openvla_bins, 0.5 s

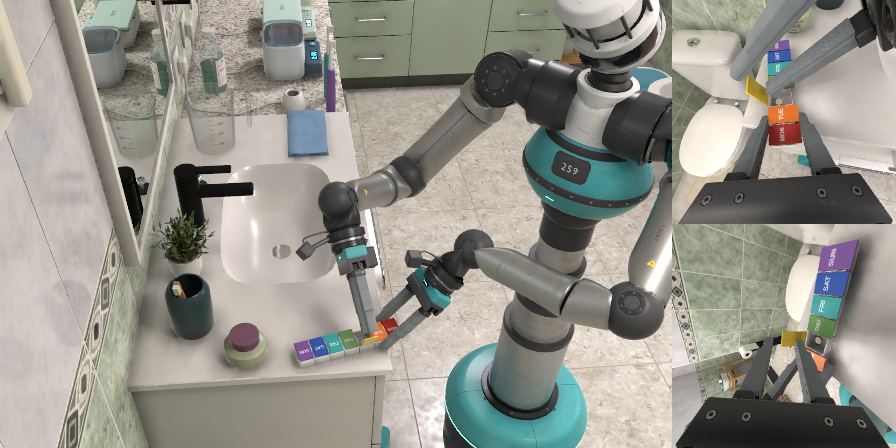R 57 178 1196, 24 96 -13, -20 18 96, 32. L 86 199 1254, -67 68 29, -31 -62 72, 41. Camera 1868, 0 -75 -66

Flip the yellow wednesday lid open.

119 111 152 194 115 144 101 128 128 128 128 128 128 99
